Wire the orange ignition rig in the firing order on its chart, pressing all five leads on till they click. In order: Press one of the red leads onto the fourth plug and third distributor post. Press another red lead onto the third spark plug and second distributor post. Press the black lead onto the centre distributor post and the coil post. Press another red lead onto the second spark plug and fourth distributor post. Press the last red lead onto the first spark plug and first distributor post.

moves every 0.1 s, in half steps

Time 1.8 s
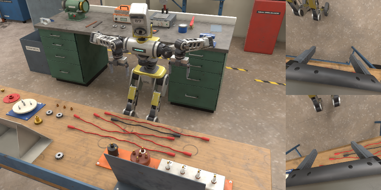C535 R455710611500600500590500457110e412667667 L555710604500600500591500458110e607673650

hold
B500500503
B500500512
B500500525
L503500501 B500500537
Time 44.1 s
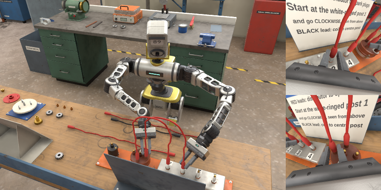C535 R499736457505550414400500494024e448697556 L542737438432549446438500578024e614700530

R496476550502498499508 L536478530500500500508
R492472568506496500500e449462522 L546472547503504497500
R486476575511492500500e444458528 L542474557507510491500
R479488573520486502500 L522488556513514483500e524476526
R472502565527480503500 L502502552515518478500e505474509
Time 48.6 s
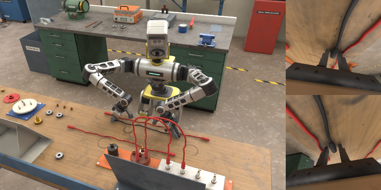C535 R444765556453587519463500407032e413686578 L546764515546587482536500593028e583679521

R500502500500500500468 L500502500500500500472
hold
hold
hold
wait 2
R501474497494500489500 L499476498503500509500
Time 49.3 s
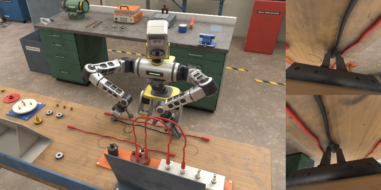C535 R444765556453586519463500407017e413686578 L546764515546587482536500593017e583680521

R501448496491500480500 L497448499507500521500
R502440495488504472500 L494438500510496528500
R503446490487506469500 L492446496513492531500
R504456486487506469500 L488456491514490533500
R505464483487508469500 L486464490512488534500
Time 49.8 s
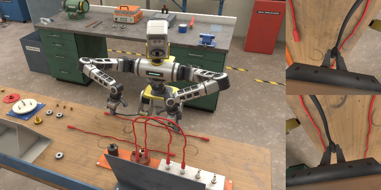C535 R445751554478597509460499408017e403682594 L545751514522597493531500595017e601676527

R504468482487508469500 L486468490509488533500
R502468482485508469500 L487468488509488533500
R502468482483508470500 L487466488508486533500
R504466482483510470500 L485466488508486533500
R504468482485510469500 L485466488508488533500
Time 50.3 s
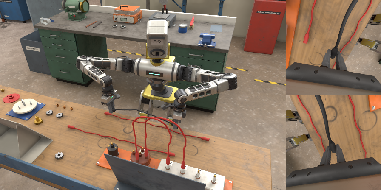C535 R446740548511599493451499413017e397685608 L540740510487599502518500598017e614680533

R503468480485508469500e486512543 L485466488506488534500
R503466478481508471500e489508542 L485466486504484535500
R504464475481512471500 L484468484504484535500
R505468471481516471500 L481470481502482531500
R503472465482518472500 L478474480502478529500
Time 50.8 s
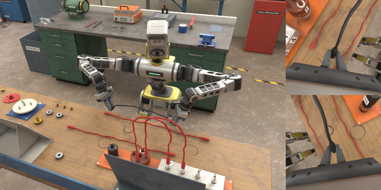C535 R447732542534591476443500418017e394688618 L536732507459591502504500600017e622685539

R504474463481518477500 L477476476501474527500e515504514
R504478463483520481500 L476480474498472524500
R503482465486518484500 L474480473497470522500
R501484468486516486500 L472482476497470522500
R502486470487516488500 L474482473495470523500
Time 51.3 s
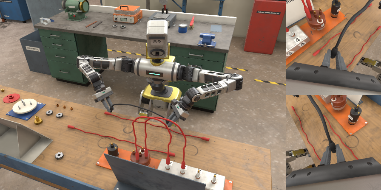C535 R448726531544578455428500430017e393690621 L528726499439578484475500597017e625686541

R502486470487516488500 L475482473493470522500
R502484470485516488500 L475482473492470520500
R502484470485516488500 L475480473490470520500
R502484463483518489500 L475482471490468520500
R504482456483522487500 L474484469490468519500
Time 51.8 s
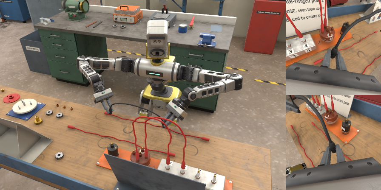C535 R448722523543567440419500442017e393691621 L522721492434565462450500587017e625686541

R504484446481524488500 L470486464491468516500
R505486435481524490500e507488466 L462490458490466514500e461482469
R507492423485526493500 L453496451491464512500e440482456
R509496412487526494500 L445502445493464509500e424492446
R512502402490526497500 L436508440494464506500e406492444
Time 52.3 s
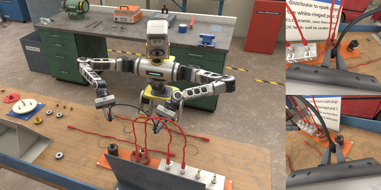C535 R451719501530552420407500464017e396688608 L509720478446553435423500564017e611683531

R510510397495526498500 L432512435495464504500
R508510395497524499500 L433514430497464503500
R503512399497522499500 L437514431499466503500
R495510421498518501500 L454512442498472501500e410506479
R491506446498512501500 L472508457498482501500e439504490
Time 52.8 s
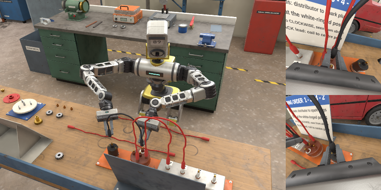C535 R452722476515550415401500483017e406690586 L492723460466550420408500539017e582683520

R494500472498506501500 L488502477498492501500
L497502492
R498500501
hold
R500504500 L500502500
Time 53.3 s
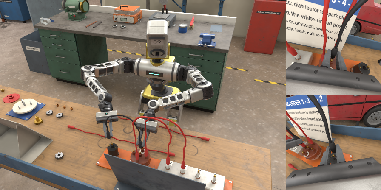C535 R451722473513550414401500485017e408690583 L492724459468550419407500537017e579684519

R507516502 L498514501
R513528502e502508495 L494526502
R513530500498500501500 L494528502498500501500
R509526501 L496524501
R505522502 L498518501
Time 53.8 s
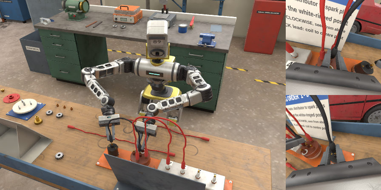C535 R454729474513549414401500485017e409693582 L490730459467549419407500537017e577687518

R503518501 L498516501
R500518500 L500516500
R499516498 L500516500
R497518499502502499500 L500518500502498499500
R498520501504502501500 L500520500504498499500
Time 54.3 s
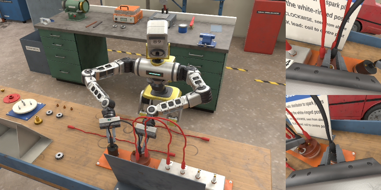C535 R454733474513549414401500485017e409696581 L490733459468549419407500536017e577690518

R496530499506502500500 L502530499506500498500
R496542499508502499500 L502540499508500497500e497510499
R493548498511502500500 L502546499509500497500e493510498
R491560499513502502500 L502558499513500495500e493512498
R491562499513502502500 L502566499514500493500
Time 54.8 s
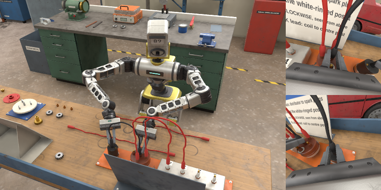C535 R454735474513549414401500485017e409698581 L490735459468549419407499537017e576691517

R489568498517504500500 L504566499516498492500
hold
hold
R491552499513502502500 L502550499513500495500
R494536500509502501500e500498500 L502532499509500497500
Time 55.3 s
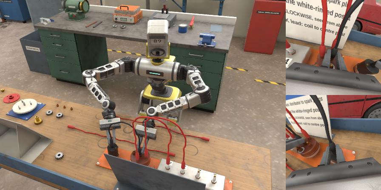C535 R454735474513550414401501486017e409698581 L490735459468549419407499536017e576691517

R496522501506500500500e500494500 L500518500506500498500
R498510501503500501510e499492503 L500506500502500499510
R498506501503500501507e500498500 L500504500502500499507
Re500498500
hold
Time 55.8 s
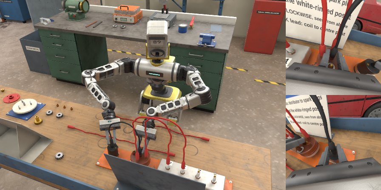C535 R453735474513550415401500486024e409697581 L490736459468549419407499536024e576691518

R499498504 L502496506
R497492520 L510486522
R493480541500500500508 L520476544500502500508
R488472557503498501500 L524472557506506498500
R483476561507494502500 L528476556511512494500e545466514
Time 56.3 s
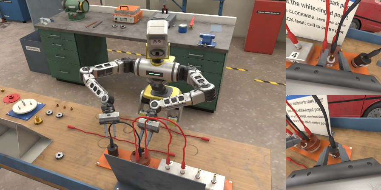C535 R452731484513552415401500484032e404695587 L495731469466552422408499539032e582687519

R473488556514490504500 L524488538516518490500
R464498547523486505500 L519502519521522488500
R460504537525484506500 L516510509523526488500
R460508531525482506500e493478524 L517510507523526486500
R460512531525482506500e495486517 L517508507522524484500
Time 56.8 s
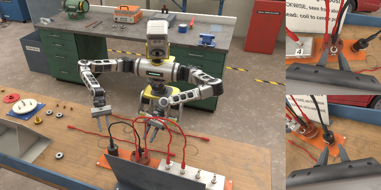C535 R441731495521569430404500470032e400688598 L500731474458570442419500559032e592682522

R460508531526482508500 L517508507520526484500
R463508532527482510500 L520508508520526484500
R463508532525482510500 L522508507519526483500
R460508531523482511500 L520506508517526481500
R458510532523482511500 L518506509516526479500
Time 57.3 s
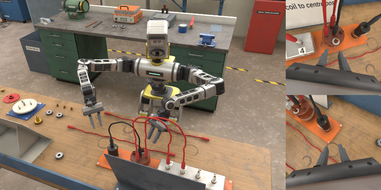C535 R430733504524585453411500455032e399687600 L506733476460585466436500577032e594681523

R458508532524482513500 L520508508516526479500
R458506532524482515500 L522508507514526478500
R458506532522482515500 L524506507514526478500
R456506532522484514500 L522506507513526476500
R456506532522484514500 L522506507511526477500
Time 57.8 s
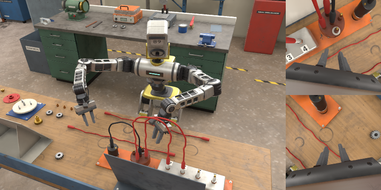C535 R418734513519595476420500440032e400685598 L512735478473595487457500590032e589681521

R456506532521482516500 L523504505511524477500
R456508531519482519500 L525506504508524476500
R456510531519484519500 L525508504506526475500
R454512531519484519500e507486491 L526510501506526475500
R454512531519482519500e506488494 L526514501506524475500
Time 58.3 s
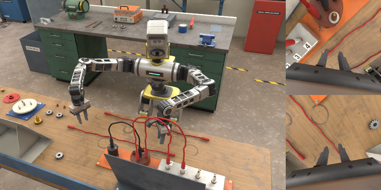C535 R406737522504600496431500427032e402683596 L519737479494600499480500598032e582681520

R456514531518482521500 L524516502504524475500
R453518529518484521500 L524518502503524473500
R453520529516482520500 L526520501501524474500
R453522529516482520500 L525522500500526475500
R453524529516484522500 L525524500500526475500
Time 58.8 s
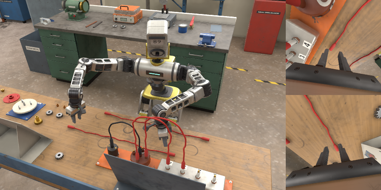C535 R393742530484598511445500417032e402683596 L526742479519598499504500600032e576681519

R452524527514484523500 L525524500497524473500
R452524527512482523500 L525524498495524474500
R454522527512482523500 L523522498496526476500
R456522526510484522500 L523522498496524476500e485496501
R457522524509484520500 L522522496494522477500
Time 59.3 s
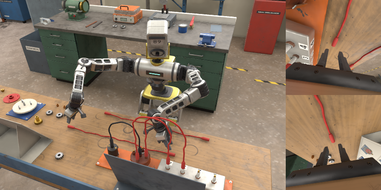C535 R380749537461590517459500409032e400685598 L532749479541591489527500596032e572682519

R468516518508488516500 L516516497493518481500
R479510512504492511500 L512512498496512489500
R489504506502496506500 L506506500498506494500
hold
hold
